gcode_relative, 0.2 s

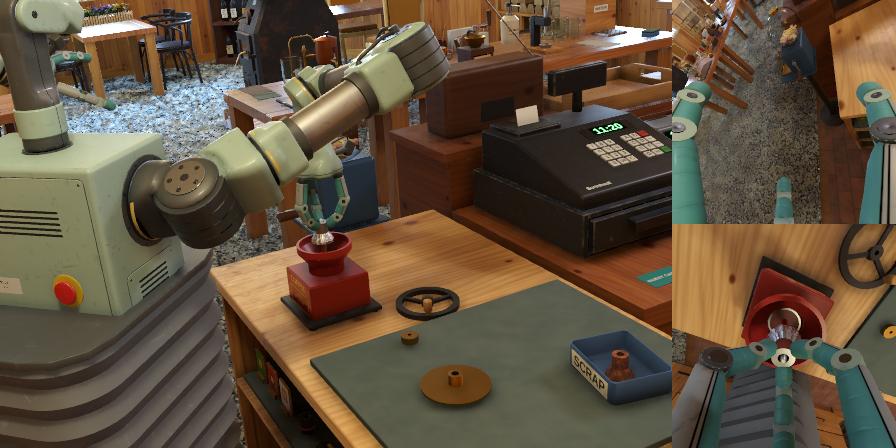R 436 -219 1059, 0 2 -100, -78 -62 -1, 17, tips 0 -17 146, 13 8 146, -16 9 146. L 419 239 1302, 82 -29 -50, -39 -91 -11, 142, tips 0 82 147, 71 -41 147, -71 -41 147. Base. Camera -832 -773 1590, 86 36 -36, 35 -93 -10

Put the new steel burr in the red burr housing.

T1 G91 G1 X0.4 Y-0.1 Z-23.0 A0.0 B0.0 C0.0 S2.5
